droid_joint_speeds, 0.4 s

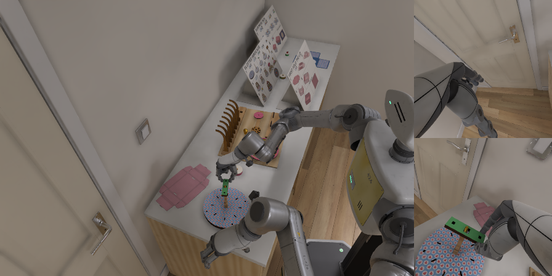R joints 31 46 -42 127 27 -84 72, 593 -175 184, 1 20 -98, 100 -6 0, 10, tips 16 32 133, 17 68 135, 7 49 68, -11 46 61. L joints 70 72 -50 137 65 -100 92, 569 250 414, 0 0 -100, -96 -29 0, 104, tips 9 10 133, 25 -112 135, 6 -113 135, -11 -113 131. Torso joints 803. Base. Camera 531 625 1310, 11 -68 -73, -99 -8 -7

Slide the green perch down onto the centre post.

[0.03, 0.01, 0.02, 0.04, 0.04, -0.05, 0.01, 1.00, 0.000, 0.000, 0.000, 0.000, 0.000, 0.000, 0.000, 0.000, 0.000, 0.000, 0.000, 0.000, 0.00, 0.00, 0.00, 0.00, 0.00, 0.00, 0.00, 0.00, 0.000, 0.000, 0.000, 0.000, 0.000, 0.000, 0.000, 0.000, 0.000, 0.000, 0.000, 0.000, 0.000, 0.000, 0.000, 0.000]
